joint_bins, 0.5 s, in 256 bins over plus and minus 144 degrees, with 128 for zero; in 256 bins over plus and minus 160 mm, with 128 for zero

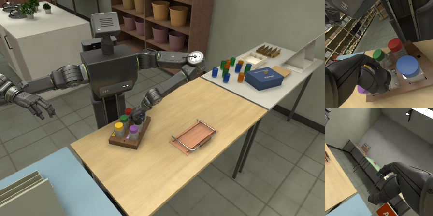R joints 138 104 -101 115 122 -64 -21, 400 -364 412, 38 32 -87, 67 55 50, 55, tips 12 6 104, 20 73 105, 5 73 105, -8 34 55, -18 33 50. L joints 105 43 -128 138 -76 32 136, 258 64 107, 0 1 -100, 49 87 1, 42, tips 13 -12 105, 20 -66 106, 5 -68 106, -8 -34 55, -18 -32 49. Torso joints 714. Base. Camera 1184 -312 970, -68 40 -61, 49 87 2

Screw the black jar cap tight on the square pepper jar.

128 128 128 128 128 128 128 172 128 128 128 128 128 128 128 128 128 128 128 128 128 128 128 125 129 132 127 130 132 124 67 131 100 116 126 145 124 128 144 123 128 128 127 129 127 127 128 128 128 128
